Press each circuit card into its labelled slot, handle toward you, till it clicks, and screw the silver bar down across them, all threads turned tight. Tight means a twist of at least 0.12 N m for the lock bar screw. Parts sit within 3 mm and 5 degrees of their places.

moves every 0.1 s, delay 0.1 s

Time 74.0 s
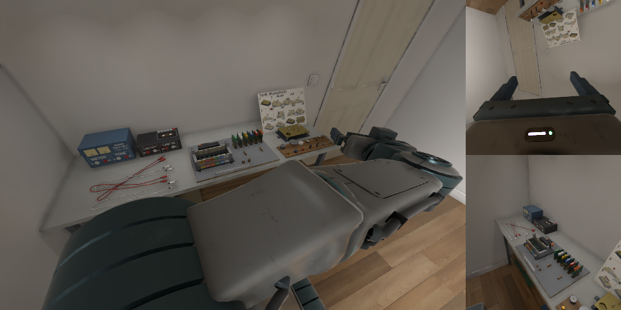C540 R589561350529527592405498531110e492531260

hold
B504500501
B513500504
B526500508
B539500513
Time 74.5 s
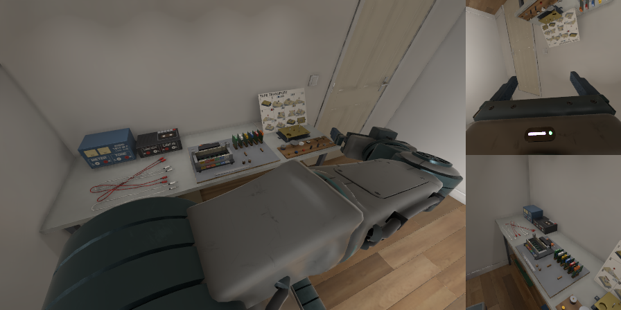C540 R588561350529527592405497531110e492531260

B551501517
B560501520
B566501522
B569501521
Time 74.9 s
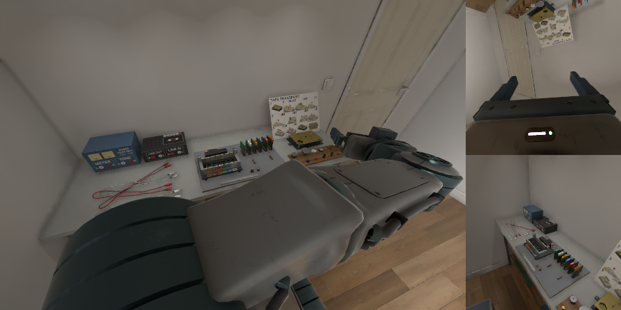C540 R588561350529527592405497531110e492531260

B569502522
B566502521
B560501518
B551501514
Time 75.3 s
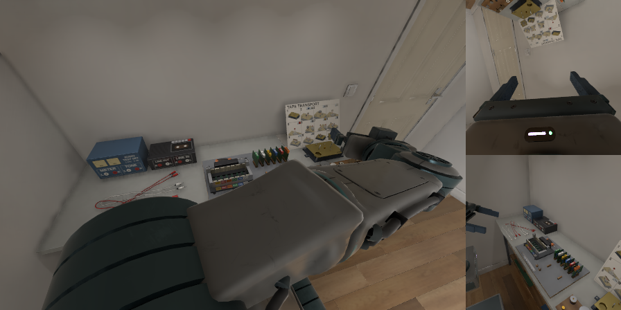C540 R588561350529527592405498531110e493531257

B540501512
B528501509
B514500503
hold
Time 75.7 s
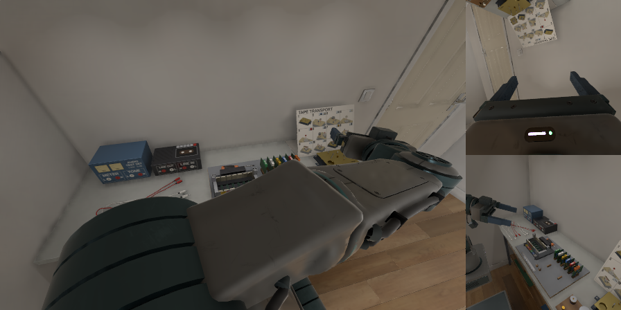C540 R589561350529527592405498531110e492531259

hold
hold
hold
hold
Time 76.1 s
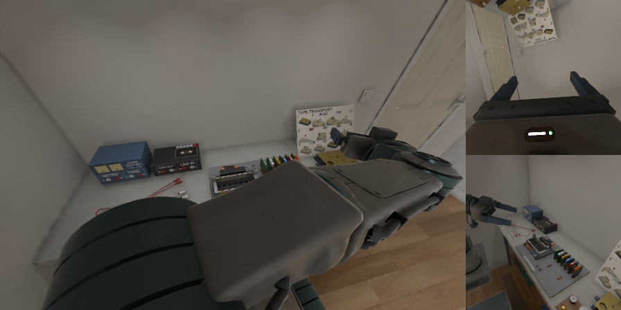C540 R589561350529527592405498531110e492531260

hold
R497503506496496492460
R493506515491492482460
R486511528484485469460
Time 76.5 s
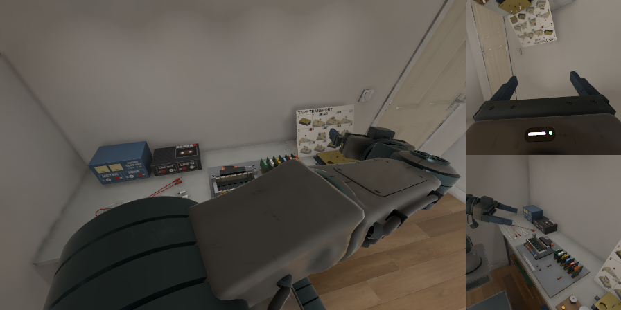C540 R587562353527529592404510526080e493531260

R481514537480480460460
R478517543479475455460e519491507
R478518545480473454460e523489511
R478519546481471455487e527488512
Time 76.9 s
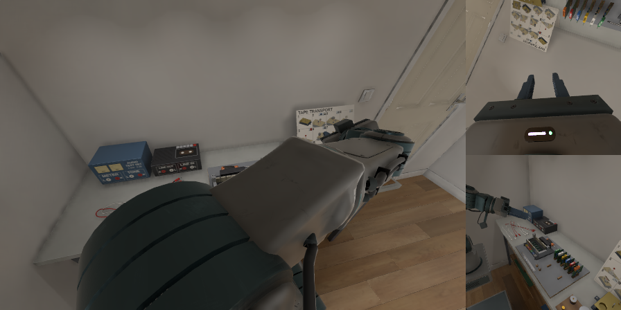C540 R580567367520539590419558492028e498528261

R477518546482470455500e531488513
R477518545483468456500e534488516
R476518546485466456500e537489519
R477518546487465457500
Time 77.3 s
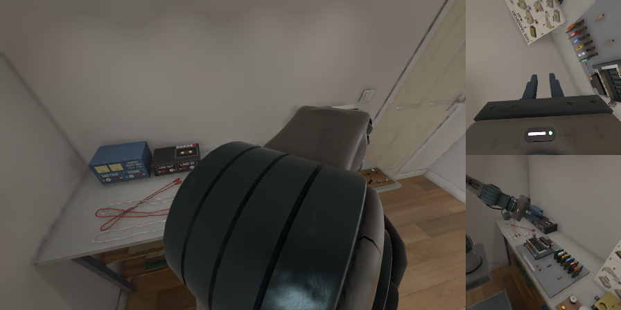C540 R569576387509553585489585448024e514523268

R477518545488463458500
R477518545489462460500
R477518545490461461500
R476518545492459462500
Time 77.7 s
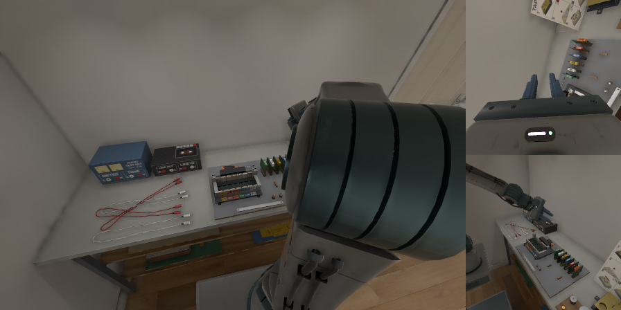C540 R560583405499563578561562451024e533520280

R476517545494458462500
R477518544495456463500
R479517541496457465500
R484513531498465473500
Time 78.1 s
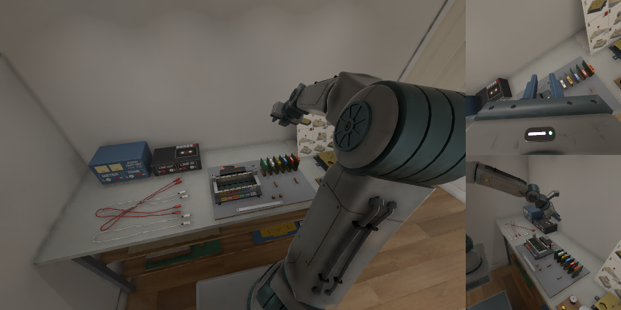C540 R550590423489571569599517498024e552525297

R489508521499475481500
R494503509500486490500
R498501503
hold
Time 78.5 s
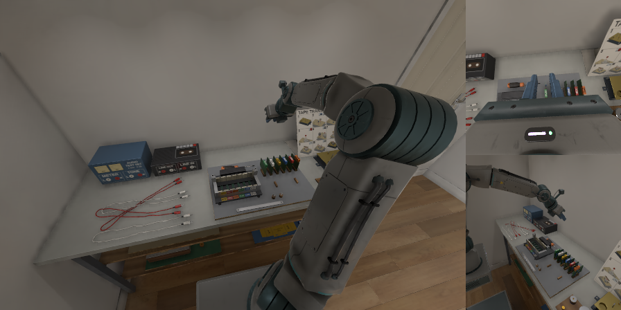C540 R547592428485574566598500522024e557528304

hold
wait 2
R501500499
hold
R501500500
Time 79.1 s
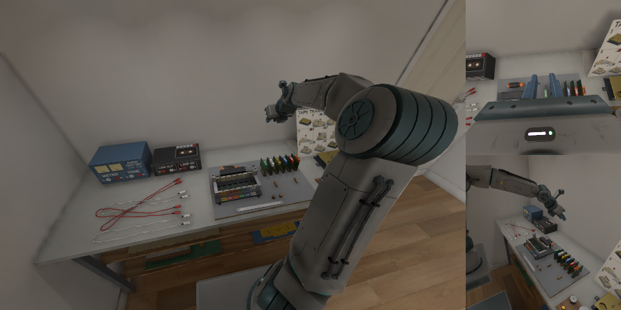C540 R548592428485574566598500522024e557528304

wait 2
R500501500
R500505500e502505500
R500510500e502511500
R500516500e501517500
